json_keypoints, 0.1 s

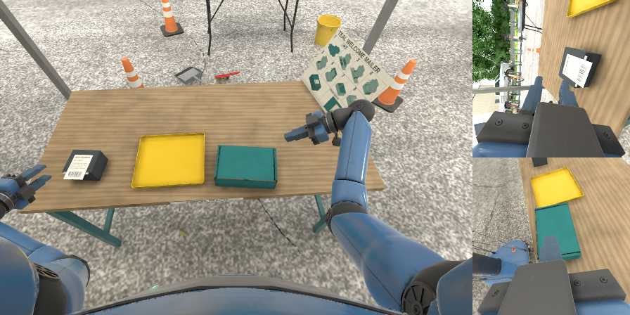R 579 -180 1058, 5 81 -59, 100 -7 0, 0. L 466 643 1011, 90 -13 -42, -42 1 -91, 32. Base. Head 0 57. Camera 93 1 1681, 54 0 -84, 0 -100 0
{"right": {"points": [572.0, -276.9, 1128.2, 568.6, -179.4, 1057.5, 588.5, -180.7, 1057.6]}, "left": {"points": [358.4, 658.6, 1061.2, 455.1, 643.1, 987.2, 477.1, 642.5, 1034.3]}, "base": [0.0, 0.0, 0.000], "head": [-0.001, 1.001]}

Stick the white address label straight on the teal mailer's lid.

{"right": {"points": [576.2, -277.4, 1125.5, 572.4, -179.9, 1054.9, 592.5, -181.3, 1054.9]}, "left": {"points": [362.5, 657.9, 1060.0, 458.9, 642.5, 985.6, 481.1, 641.8, 1032.6]}, "base": [-1.0, 0.0, 0.000]}
